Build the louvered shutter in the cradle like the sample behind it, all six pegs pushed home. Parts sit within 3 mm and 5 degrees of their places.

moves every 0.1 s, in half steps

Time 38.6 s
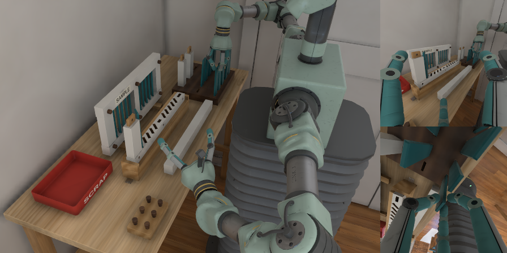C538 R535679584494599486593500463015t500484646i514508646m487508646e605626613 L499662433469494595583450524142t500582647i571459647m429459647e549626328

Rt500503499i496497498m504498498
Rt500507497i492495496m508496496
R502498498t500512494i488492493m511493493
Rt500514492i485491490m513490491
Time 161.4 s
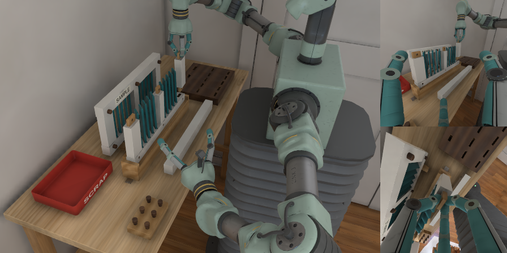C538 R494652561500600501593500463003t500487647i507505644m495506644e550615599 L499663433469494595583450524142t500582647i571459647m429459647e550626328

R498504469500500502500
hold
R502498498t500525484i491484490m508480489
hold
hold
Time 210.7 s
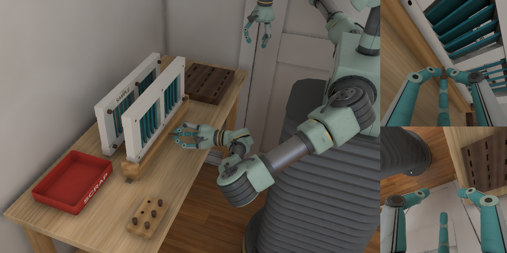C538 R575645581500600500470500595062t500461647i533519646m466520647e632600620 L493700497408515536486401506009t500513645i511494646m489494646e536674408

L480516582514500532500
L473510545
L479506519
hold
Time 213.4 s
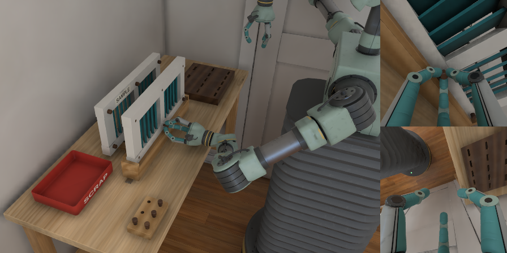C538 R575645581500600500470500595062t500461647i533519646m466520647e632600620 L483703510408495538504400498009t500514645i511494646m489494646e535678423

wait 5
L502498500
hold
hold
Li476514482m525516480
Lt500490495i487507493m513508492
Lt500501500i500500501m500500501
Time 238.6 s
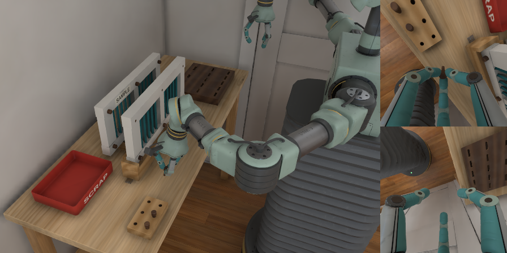C538 R575645581500600500470500595062t500461647i533519646m466520647e632600620 L486689444476597508410474536009t500512646i512493646m490494646e539628379

L559452670524500556500
L559454670524502556500
L559454670526502556500
L558454672524502556500
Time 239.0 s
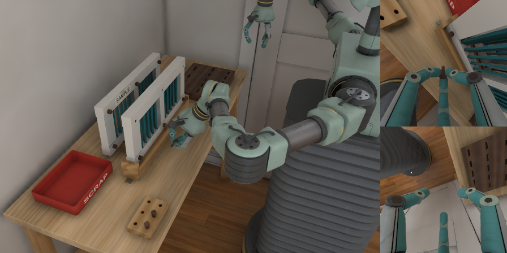C538 R575645581500600500470500595062t500461647i533519646m466520647e632600620 L493682470449584519422446532009t500512646i512493646m490494646e533629387

L558454672526500556500
L558454672526500556500
L557454670526500556500i474517480m526514480
L557454670526500556500
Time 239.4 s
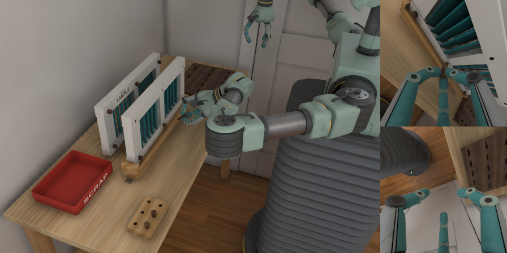C538 R575645581500600500470500595062t500461647i533519646m466520647e632600620 L499676492430566527439425525009t500512646i512493646m490494646e524631408

L557456670524500556500
L557456670524500556500
L557456670524500556500
L557456670524500556500
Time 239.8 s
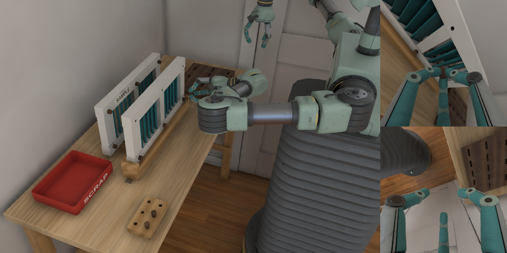C538 R575645581500600500470500595062t500461647i533519646m466520647e632600620 L507669521413537534466407514009t500512646i512493646m490494646e520637439

L555456667524500556500
L544462662522500556500
L527470651521502549500
L497484619515502536500e539476611
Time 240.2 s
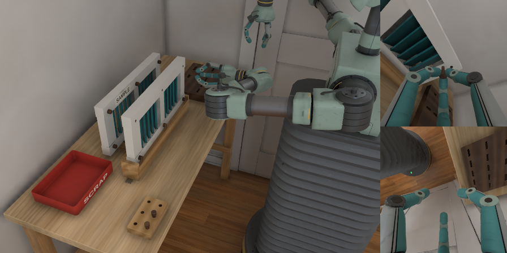C538 R575645581500600500470500595062t500461647i533519646m466520647e632600620 L513663546407508536493400503009t500512646i512493646m490494646e527646466

L472496581509502523500e522454570
L466500542
hold
hold
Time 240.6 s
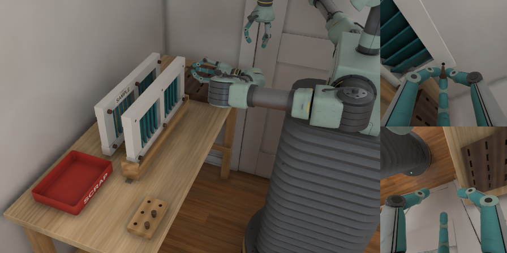C538 R575645581500600500470500595062t500461647i533519646m466520647e632600620 L509663554407500537500400500009t500512646i512493646m490494646e530641475

hold
L500498498
hold
Li474518479m525514481
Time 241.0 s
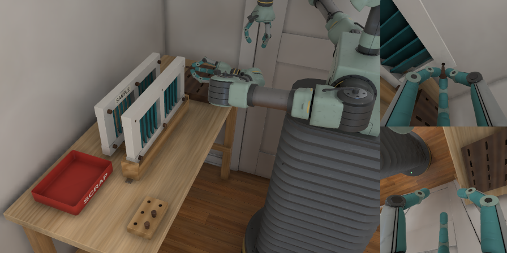C538 R575645581500600500470500595062t500461647i533519646m466520647e632600620 L509663554407500537500400500009t500512646i512493646m490494646e530640475

hold
L498498498502498500500
L494496499502498502500
L490496501502496502500
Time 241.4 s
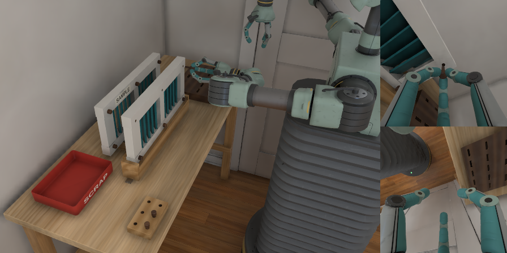C538 R575645581500600500470500595062t500461647i533519646m466520647e632600620 L508663554407499536501400500009t500512646i512493646m490494646e530640475

L488496502
L486496502
L486498502
L486498502
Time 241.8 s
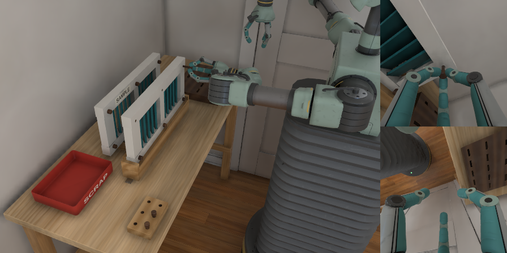C538 R575645581500600500470500595062t500461647i533519646m466520647e632600620 L506663555406499535501400500009t500512646i512493646m490494646e530639476

L488498502
L488496502
L485496504
L485496504
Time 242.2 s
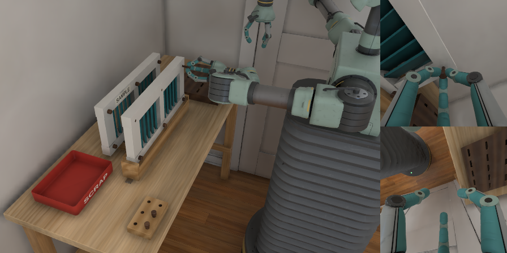C538 R575645581500600500470500595062t500461647i533519646m466520647e632600620 L503663556406499535501400500009t500512646i512493646m490494646e530638476

L485498504
hold
hold
hold
hold
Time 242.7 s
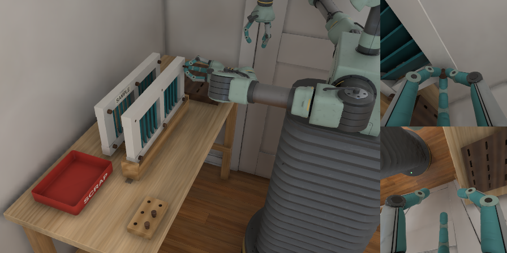C538 R575645581500600500470500595062t500461647i533519646m466520647e632600620 L502663557406499535501400500009t500512646i512493646m490494646e530637476

hold
hold
L501496496
L501498494
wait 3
Lt501489494i486510491m513508492
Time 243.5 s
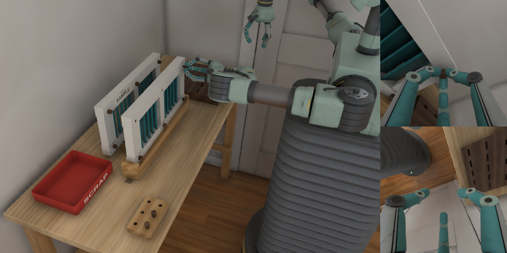C538 R575645581500600500470500595062t500461647i533519646m466520647e632600620 L502663556406499535501400500009t500512646i512493646m490494646e530637476

Lt500499500i499500500m501500500
Lt500501500i501499500m499499500
Lt500502500i502499500m498498500
Lt500503499i503499499m497498499
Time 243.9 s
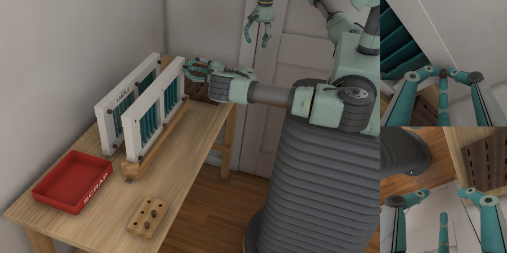C538 R575645581500600500470500595062t500461647i533519646m466520647e632600620 L502663556406499535501400500014t500515646i514492646m488493646e530637476

Lt500505500i504498500m495497500
Lt500505500
Li501499501
hold
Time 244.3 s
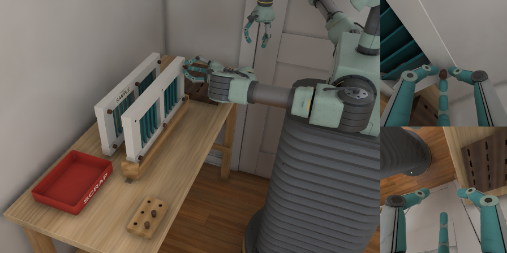C538 R575645581500600500470500595062t500461647i533519646m466520647e632600620 L502663556406499535501400500024t500520646i518490647m483490646e530637476

Lm499500500
L503496496
L505496495
L509496493
L513496492
L518498490500502500500
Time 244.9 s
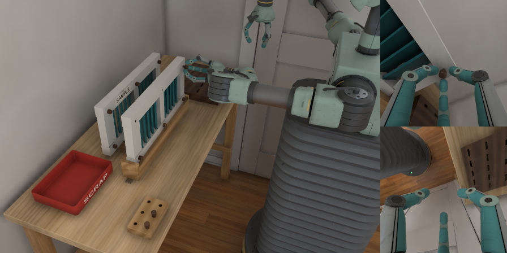C538 R575645581500600500470500595062t500461647i533519646m466520647e632600620 L502663556406499535501400500024t500520646i517490647m483490646e530638476

L524496487
L524496487500504498500e497500493
L520496489e498496498
hold
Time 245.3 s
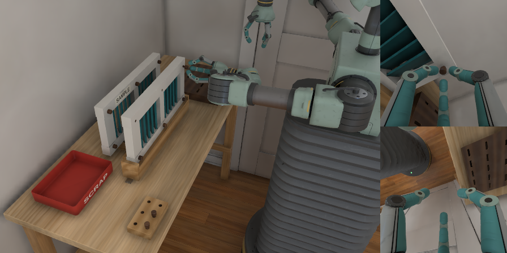C538 R575645581500600500470500595062t500461647i533519646m466520647e632600620 L506663555407500537500400500024t500520646i517490647m483490646e529638475

hold
Lt500496501i495503500m503502501
hold
Lt500496500i495503500m504502500
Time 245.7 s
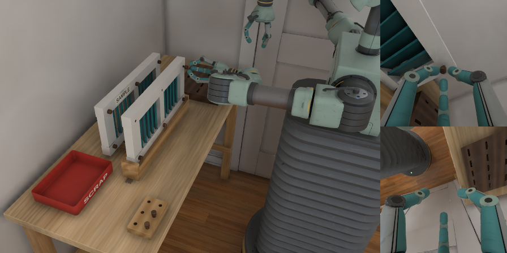C538 R575645581500600500470500595062t500461647i533519646m466520647e632600620 L506663554407500537500400500019t500518647i514492647m484491647e529638475

Lt500494500i495503500m505503500
Lt500494500i495503500m505503500
Lt500495500i495503500m505503500
Lt500494500i494503500m505503500
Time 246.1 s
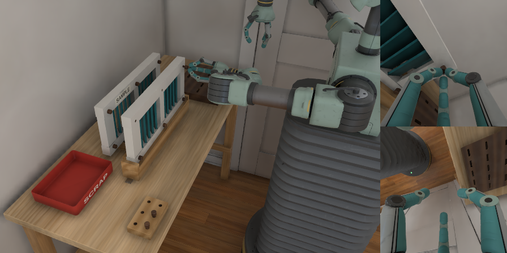C538 R575645581500600500470500595062t500461647i533519646m466520647e632600620 L506663554407500537500400500006t500511647i509495647m490494647e529638475

Lt500494500i495503500m505503500
Lt500494499i496502499m505503499
Lt500495498i493504496m506504497
L498496498t500495497i492505496m507504496
L492496501
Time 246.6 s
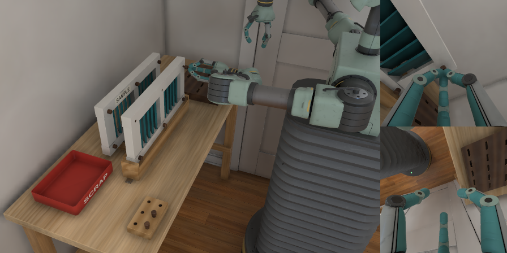C538 R575645581500600500470500595062t500461647i533519646m466520647e632600620 L506663554407500537500400500000t500507647i506496648m493496647e529638475

L485496504
L483498506i493504496
L485498504
hold
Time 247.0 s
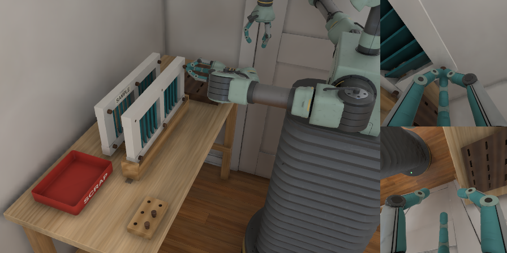C538 R575645581500600500470500595062t500461647i533519646m466520647e632600620 L504663555407500537500400500000t500507647i506496648m493496647e529637475

hold
Lt500496498i494503496
hold
Lm506503497
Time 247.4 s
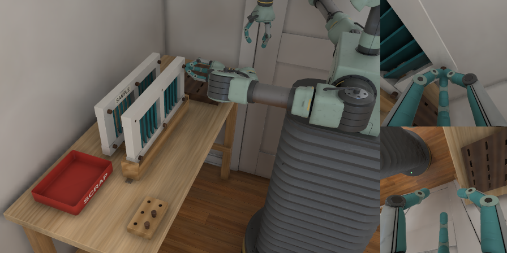C538 R575645581500600500470500595062t500461647i533519646m466520647e632600620 L503663556407500537500400500000t500507647i506496648m493496647e529636475

hold
hold
L505498497
L507498495
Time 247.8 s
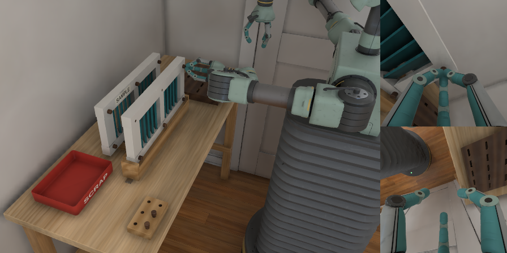C538 R575645581500600500470500595062t500461647i533519646m466520647e632600620 L503663556407500537500400500000t500507647i506496647m493496647e529636475

L513496492
L522494487
L542494474500500498500
L557494454499500494500
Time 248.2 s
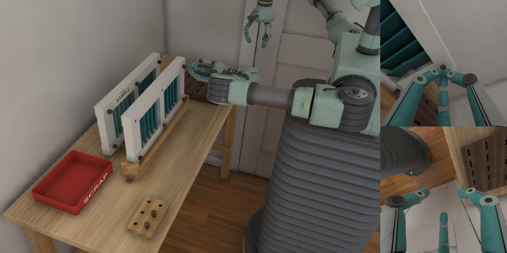C538 R575645581500600500470500595062t500461647i533519646m466520647e632600620 L506663554407500537500400500000t500507647i506496647m493496647e529638474

L544502415492500483500t500497498e478534438
L515510379488500470500i494503497m505503497e462508398
L485520348484500459500t500498498i496501497m503502497e453478362
L465526333482500453500t500501499i500499499m500501499e453454336
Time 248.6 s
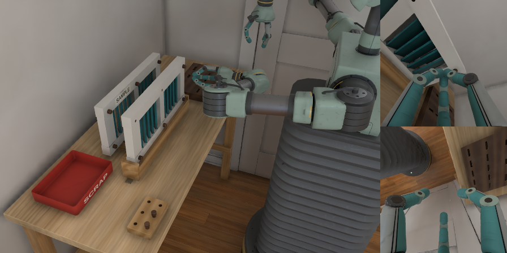C538 R575645581500600500470500595062t500461647i533519646m466520647e632600620 L509665537408516537485401506000t500508647i506496647m493496647e525641462

L458528328481498451500t500505499i505497499m496498499e462440325
L456528326479498451500t500504500i504497500m497498500
L458528328479498449500t500505500i505497500m496497500
L458530328479500449500i504498500m497498500
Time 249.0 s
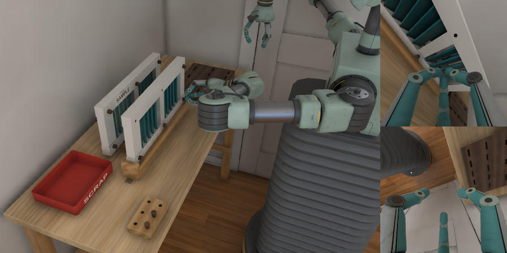C538 R575645581500600500470500595062t500461647i533519646m466520647e632599620 L502671511416543533460410516010t500513646i511493647m489494646e520632435

L456528328479500447500
L454530328481500447500t500502500i502499500m498499500
L454528328481500447500
L453530330481500449500t500502500i502500500m498499500
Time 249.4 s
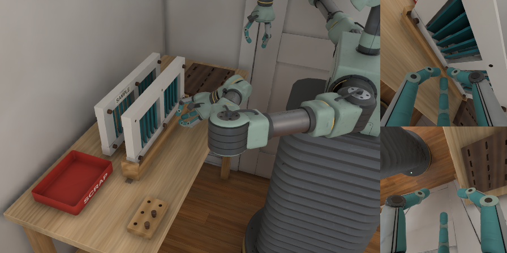C538 R575645581500600500470500595062t500461647i533519646m466520647e632600620 L495677486431567527438426525015t500515646i513492647m487493646e525626405

L453530330481500449500
L453530332481500449500t500502500i502499500m498498500
L453530332481500449500
L453530332481502449500t500502500i502499500m498498500
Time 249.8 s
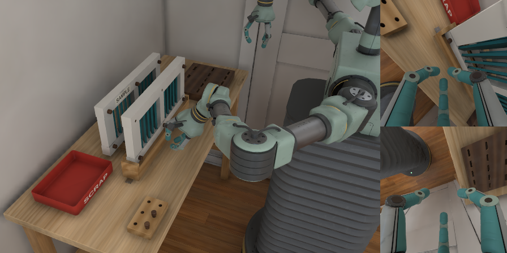C538 R575645581500600500470500595062t500461647i533519646m466520647e632600620 L489682460451585519420448531019t500517646i515491647m485491646e536623383

L453532332479502449500
L453532332479502447500t500502500i502499500m498499500
L453534332479500447500
L453534332481500449500t500502500i502499500m498499500
